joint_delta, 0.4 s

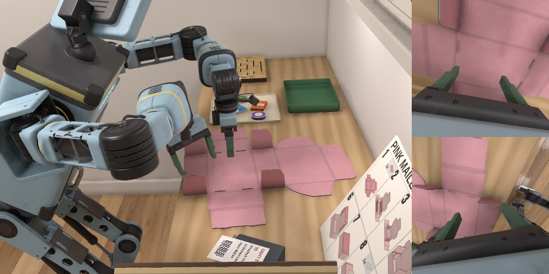R joints 135 38 -98 128 -94 80 -27, 426 -118 111, 21 6 -98, -86 -46 -21, 90. L joints 126 18 -97 93 95 -84 80, 509 39 71, 0 0 -100, 9 -100 0, 92. Torso joints 352. Base. Camera 576 -1161 764, -10 87 -48, 99 7 -8

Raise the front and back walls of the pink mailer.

R472493474542410509771503 L453491462489450549504500 B500500500
